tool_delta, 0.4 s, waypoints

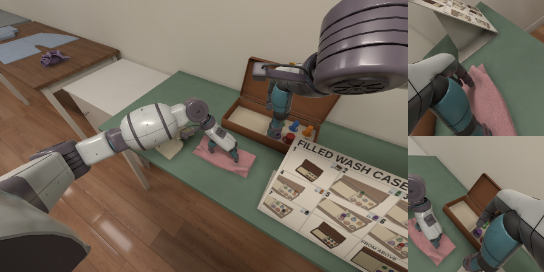R 170 294 320, 1 100 5, 17 -5 98, 44, tips 21 14 153, 22 102 154, 9 55 93. L 87 620 426, 12 99 10, -88 6 47, 64, tips 22 -1 154, 22 -115 155, 9 -54 93. Base. Head 22 49. Camera 651, 0 76 65, 100 0 0

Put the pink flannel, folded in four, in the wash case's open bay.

R500500500500500501501t500499499i499501500m500500500 L501500504500500500497t500497500i500503500m500500499 B500500500 E499500
